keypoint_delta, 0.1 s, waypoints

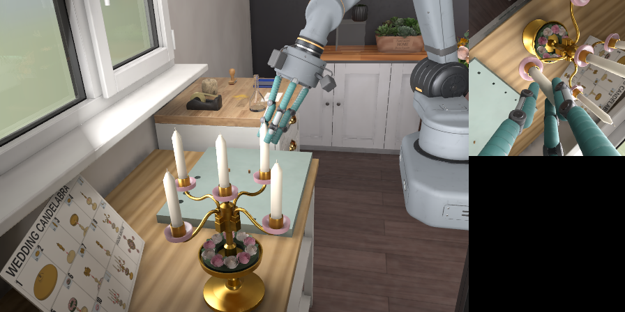R 54 384 902, -45 87 -19, -8 -25 -96, 25. Camera 746, -3 43 90, 100 7 0

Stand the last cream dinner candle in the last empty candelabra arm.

R501502500500497492501500507
